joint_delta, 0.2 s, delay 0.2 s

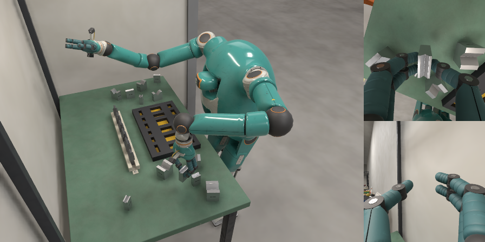R joints 68 33 -9 69 125 -30 21, 700 -126 475, 56 69 45, 77 -64 3, 36, tips 0 -27 146, 12 26 147, -12 26 147. L joints 80 90 -73 107 -82 82 -25, 421 380 115, 1 1 -100, 49 -87 0, 13, tips 0 16 144, 12 -15 146, -12 -15 146. Torso joints 481. Base. Camera 689 1041 926, -29 -73 -62, -93 37 -1

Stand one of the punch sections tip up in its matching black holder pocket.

R522552395493441440558499t500500500i500500500m500499500 L520498515575510518683487t500471484i500523489m500523489 B500500500
